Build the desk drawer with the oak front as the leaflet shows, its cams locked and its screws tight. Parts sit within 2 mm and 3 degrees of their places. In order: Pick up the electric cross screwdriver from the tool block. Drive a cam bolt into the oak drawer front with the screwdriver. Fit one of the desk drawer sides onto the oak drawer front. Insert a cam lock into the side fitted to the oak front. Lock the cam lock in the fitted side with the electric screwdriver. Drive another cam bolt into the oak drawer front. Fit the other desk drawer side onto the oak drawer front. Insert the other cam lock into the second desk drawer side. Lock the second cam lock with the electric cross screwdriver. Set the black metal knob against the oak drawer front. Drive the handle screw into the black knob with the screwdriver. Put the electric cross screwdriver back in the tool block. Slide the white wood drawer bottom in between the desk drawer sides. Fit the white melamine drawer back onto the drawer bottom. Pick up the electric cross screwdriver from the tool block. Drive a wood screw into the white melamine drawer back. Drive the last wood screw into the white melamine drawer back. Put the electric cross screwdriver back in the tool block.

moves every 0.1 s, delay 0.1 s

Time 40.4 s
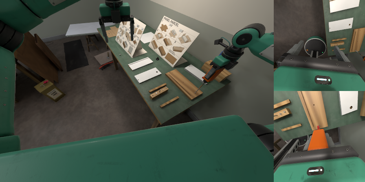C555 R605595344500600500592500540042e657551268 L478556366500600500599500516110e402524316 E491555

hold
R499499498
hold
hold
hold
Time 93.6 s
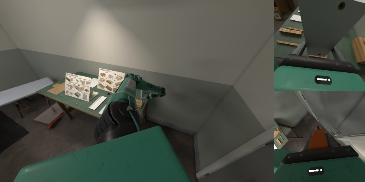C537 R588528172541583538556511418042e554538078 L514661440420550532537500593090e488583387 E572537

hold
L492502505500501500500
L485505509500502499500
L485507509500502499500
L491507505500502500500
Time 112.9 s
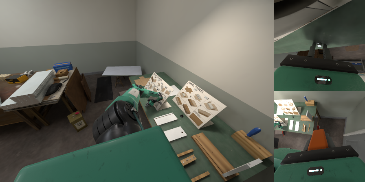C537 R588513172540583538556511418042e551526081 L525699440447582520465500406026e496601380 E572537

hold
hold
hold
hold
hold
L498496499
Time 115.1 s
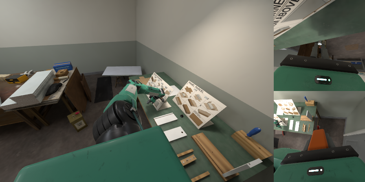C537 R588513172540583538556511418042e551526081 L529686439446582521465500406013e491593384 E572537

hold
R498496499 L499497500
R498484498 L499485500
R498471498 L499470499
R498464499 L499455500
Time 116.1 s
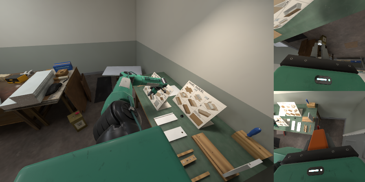C537 R588498172540583538556511418042e549515084 L529653439447582521465501406013e480579387 E572537

L499454499
L498467499
L499483500
L499494500
hold
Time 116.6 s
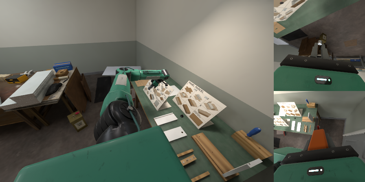C537 R588498172540583538556511418042e549515085 L529636439446582520465500406013e475572388 E572537

L499499499500501500500
hold
L499499499500500500500
hold
B500499498
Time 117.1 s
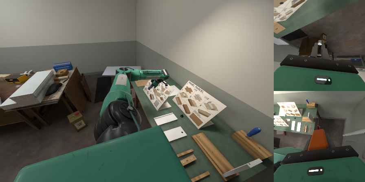C537 R588498172540583538556511418042e549515085 L529636439446582520464500407013e475572388 E572537

B500495490
B500490480
R499499495 B500484469
B500479459
B499474450
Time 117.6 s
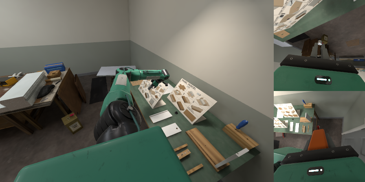C537 R588498172540583538556511418042e551515085 L529636438447582520464500407013e473572388 E572537

B499470442
B498467434
B498465429
B498462424
B498460421
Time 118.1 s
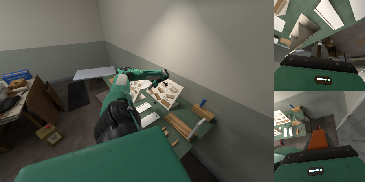C537 R588498172540583538556511418042e551515088 L528636439446582520465500406013e470572389 E572537

B498459419
B498460421
B498461423
B498462425
B498465430
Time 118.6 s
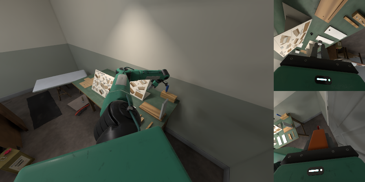C537 R588498172540583539556511418042e548515085 L528635439446582520465500406013e475572389 E572537

B498468436
B499472444
B499476453
B499481462
B500486472
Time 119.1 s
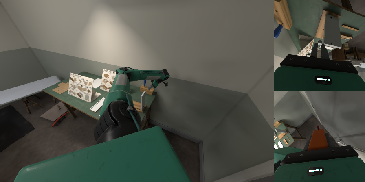C537 R588498172540583539556511418042e550515087 L528635439446582521464500407013e472573390 E572537

B500491483
hold
hold
hold
hold
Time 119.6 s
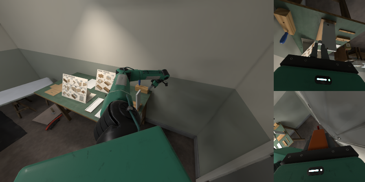C537 R588498172540583539556511418042e549515085 L529636439446582520465500407013e475572388 E572537

hold
hold
hold
hold
hold
L497508497506492499500
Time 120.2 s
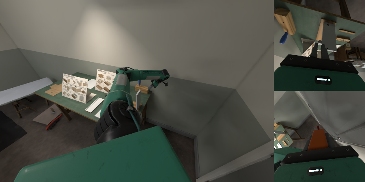C537 R588498172540583538556511418042e549515085 L529636439446582520464500407013e475573388 E572537

L496518494513482497500
L495523492520474496500
L494524492524470495500
L494523492526468495500
L495521493526467494500
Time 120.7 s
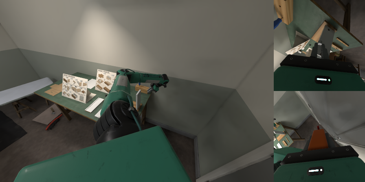C537 R588498172540583538556511418042e549515085 L527645437443579523499527404013e476576388 E572537

L495519493527468494500
L495519494528469494500
L495518494528469493500
L496517494529470492500
L496517494530470492500
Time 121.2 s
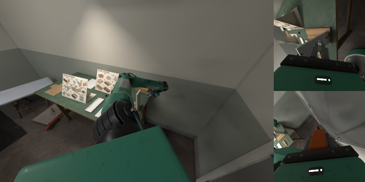C537 R588498172540583538556511418042e549515085 L524656433437573526552565444013e478582387 E572537

L495517494529471492500
L495518494530471492500e508512497
L496518494531472492500
L496518494531472491500
L495519493531473491500
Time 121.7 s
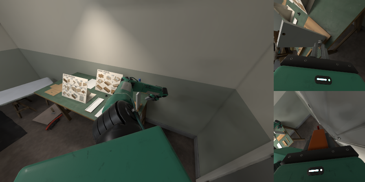C537 R588498172540583538556511418042e549515084 L523667431432566531573566519013e481589385 E572537

L495520493532474491500
L494521494532474490500
L492524494533475490500
L489526495531477490500
L485523500522484493500
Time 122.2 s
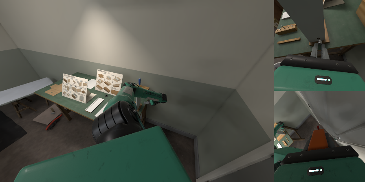C537 R588498172540583538556511418042e549515085 L520678428427560534556523580013e484599381 E572537

L482516505512492496500
L487508504504497498500
hold
L499499500500500500500
hold
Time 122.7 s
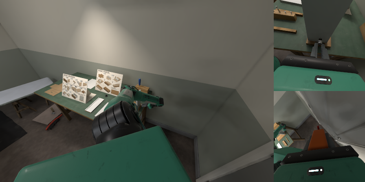C537 R588498172540583538556511418042e549515084 L514686429426558535543501590013e483603380 E572537

L499500500
L495507503501499500500
L491515506
L489515506500499500500
L490510505500499500500
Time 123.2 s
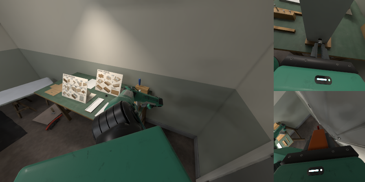C537 R588498172540583538556511418042e549515085 L512690430425557534542500591013e484605379 E572537

L492504504
L494500502
L495498501
L496498501e500496502
L496499501
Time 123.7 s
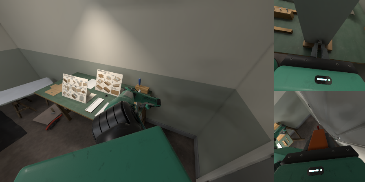C537 R588498172540583538556511418042e549515085 L508692432425557534541500591013e483606378 E572537

L496499502
L496499501
L496499501
L497500500
L498501500
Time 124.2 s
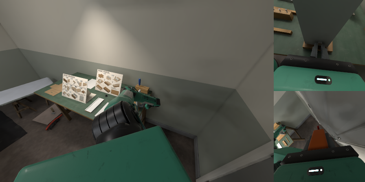C537 R588498172540583538556511418042e549515085 L507692433425557534541500591013e483605379 E572537

hold
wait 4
L498500501
hold
L497501501
hold
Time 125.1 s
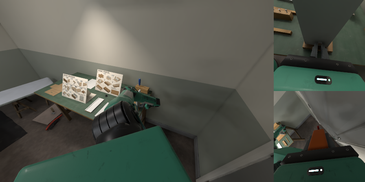C537 R588498172540583539556511418042e548515085 L506692434425557534541500591013e483605379 E572537

hold
L498500500
L499499500500500500515
L499499500500500500513
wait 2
L500499498
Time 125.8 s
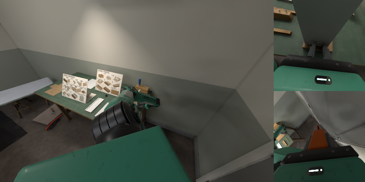C537 R588498172540583538556511418042e549515085 L506692434425556534541500591026e483605379 E572537

L506496496
L512491494
L515483492
L514478492
L508484495
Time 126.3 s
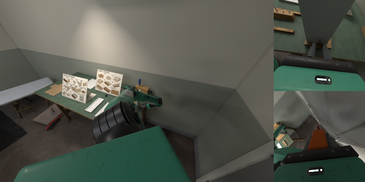C537 R588498172540583538556511418042e549515084 L511689431425557534541500591026e484604379 E572537

hold
L499498500
L499499500
R499496499 L499497500500500499500
R499484499 L500484499499500496500
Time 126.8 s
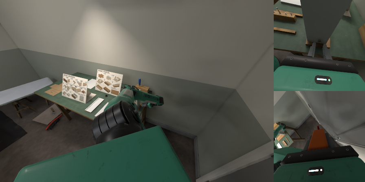C537 R588498172540583538556511418042e549515084 L513685430425557534541500591026e483602380 E572537

R498471499 L500468499497500492500
R497465499 L501454498493500485500
R497467499 L502445498490500479500
R498478498 L503439498489500475500
R499492498 L505439496488500473500
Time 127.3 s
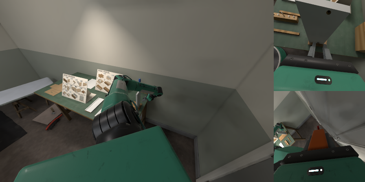C537 R588483172540583538556511418042e546506089 L514664430442577527541500591026e470584385 E572537

L507437494487500472500
L507437494486500472500e470424491
L506436495487500474500e470436485
L505438496489499476500
L503449497492499483500
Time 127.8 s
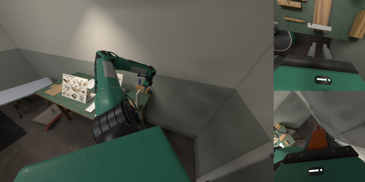C537 R588483172540583538556511418042e546505090 L518631428486599507542499591026e451545383 E572537

L502462499495500489500
L501480499497500495500
hold
hold
hold
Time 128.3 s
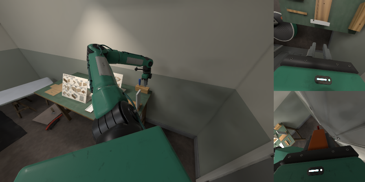C537 R589483172540583538556511418042e546505090 L519618428500600500541500591026e445536378 E572537

hold
hold
R498499497
R498499497 L499498498
hold
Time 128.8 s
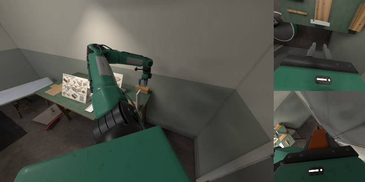C537 R588483172540583538556511418042e546505090 L519618428500600500541500591026e445535378 E572537

hold
hold
B501501502
B503503508
B505507516
B508510525
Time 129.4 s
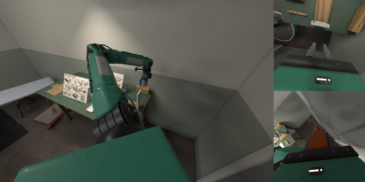C537 R588483172540583539556511418042e546505090 L519618428500600500541500591026e445535379 E572537

B511514533
B513518542
B516521549
B518523556
B519526562
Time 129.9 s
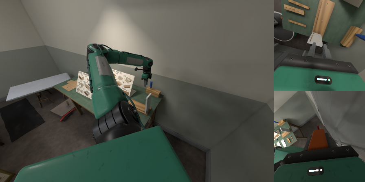C537 R588483172540583539556511418042e546505090 L519618428500600500541500591026e445535379 E572537

B521529569
B522531573
B523533577
B524534579
B525535581
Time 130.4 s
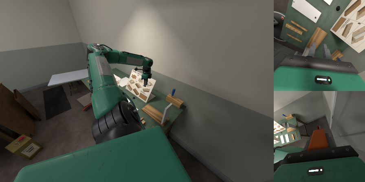C537 R588483172540583539556511418042e541505086 L519618427500600500541500591026e448535377 E572537

B525536583
B525535582
B525535582
B524535581
B523533577
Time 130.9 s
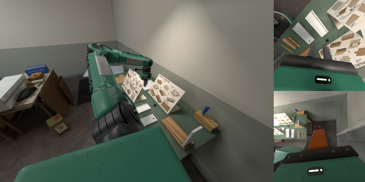C537 R588483172540583538556511418042e541505086 L518618427500600500541500591026e448535377 E572537

B523532575
B521530570
B519527563
B518524557
B516521552
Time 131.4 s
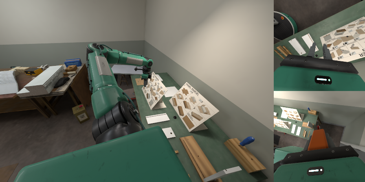C537 R588483172540583538556511418042e542505086 L519618427500600500541500591026e447535377 E572537

B513518543
B512515536
B509512528
B506508519
B503504510
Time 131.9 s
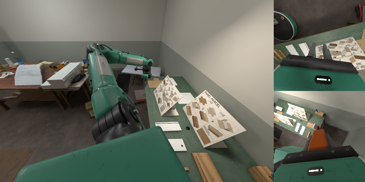C537 R588483172540583538556511418042e545505088 L519618427500600500541500591026e445535377 E572537

hold
hold
hold
hold
hold
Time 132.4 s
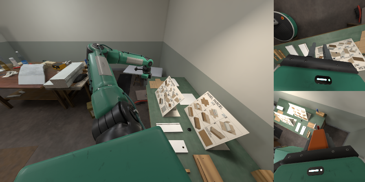C537 R588483172540583539556511418042e546505090 L519618427500600500541500591026e445535378 E572537

hold
hold
hold
L507502485499505500500
L515507470498512500500
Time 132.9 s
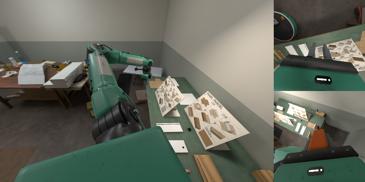C537 R588483172540583538556511418042e546505090 L519618427500600500541500591026e445535378 E572537

L523511457497519500500
L528513450496525499540
L530514446495530498540
L529514445495533498540
L528513446494535497540
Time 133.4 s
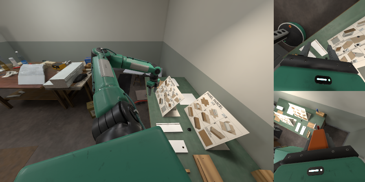C537 R588483172540583538556511418042e546505090 L533625402500600493576505564070e448541381 E572537

L529514446493537496530
L530514446493539494500
L530514445493541493500
L528513447493541492500
L527513449493541491500
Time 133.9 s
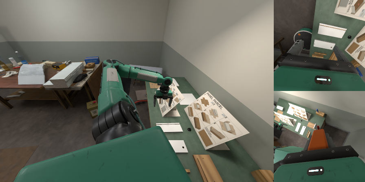C537 R588483172540583538556511418042e546505090 L550633373500598481600500496108e457558386 E572537

L527513449493542490500
L527512451493541489500
L527512451493540488500
L526512452493540487500e534537495
L526512452492540486500
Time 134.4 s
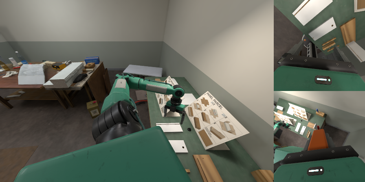C537 R588483172540583538556511418042e546505090 L564640349500595470573480434108e473582386 E572537

L526511453493539485500
L526512452493539483500
L526512451493539482500
L526512450493538482500
L527512450493538481500
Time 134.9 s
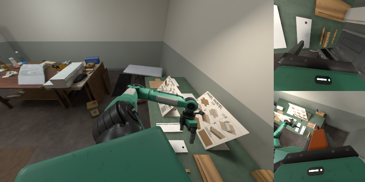C537 R588483172540583538556511418042e546505090 L580648320499590457493457410108e492600381 E572537

L528512449493537479500
L529513448493536479500
L530514447493535478500
L530513447493533478500
L530513447493531479500
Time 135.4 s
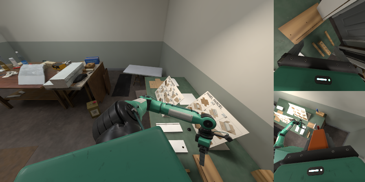C537 R588483172540583538556511418042e546505090 L596655292499584446425463445108e512616367 E572537

L529514446494529479500
L529514447495525480500e535513466
L528516449495522482500
L522526454496517485500
L513537460497513488500
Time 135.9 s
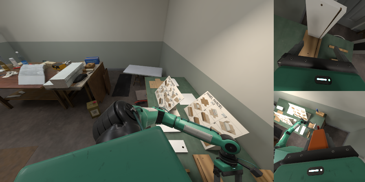C537 R588483172540583539556511418042e545505090 L612664263498578438401492493108e532625349 E572537

L505536473498507493500
L500530484
L499516494
L498505499
hold
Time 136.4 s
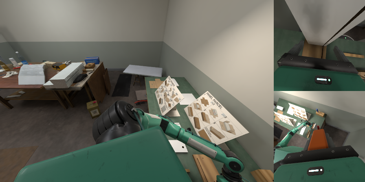C537 R588483172540583539556511418042e545505090 L614679252499577436400500502108e535632336 E572537

hold
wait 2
L499500502
L499500503
hold
hold
